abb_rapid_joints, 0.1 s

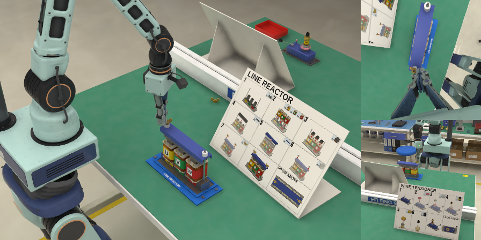R joints 2 10 -16 136 5 34 41, 336 -95 184, 0 0 -100, -89 -45 0, 0. Torso joints 410. Base. Camera -452 -1120 1165, 51 61 -61, 77 -64 0
MoveAbsJ [2.0,9.9,-16.1,136.1,4.8,34.2,41.1], vmax, fine, tool0;
g_MoveTo 0.0;
Set_torso [409.7];
Set_base [0.0,0.0,0.0];

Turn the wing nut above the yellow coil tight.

MoveAbsJ [-0.3,11.0,-14.0,134.7,3.8,34.6,40.4], vmax, fine, tool0;
g_MoveTo 0.3;
